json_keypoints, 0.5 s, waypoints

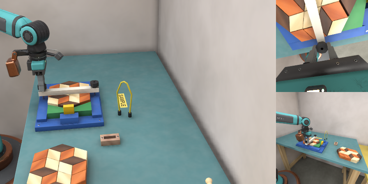R 330 -305 92, 0 0 -100, -27 -96 0, 33. Base. Camera 111 -1746 757, 37 82 -44, 91 -41 0
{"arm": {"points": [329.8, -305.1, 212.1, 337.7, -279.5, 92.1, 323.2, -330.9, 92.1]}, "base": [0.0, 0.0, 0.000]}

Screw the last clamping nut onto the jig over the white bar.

{"arm": {"points": [330.2, -305.0, 213.1, 341.9, -287.4, 93.1, 319.3, -323.1, 93.1]}, "base": [0.1, -0.3, 0.000]}
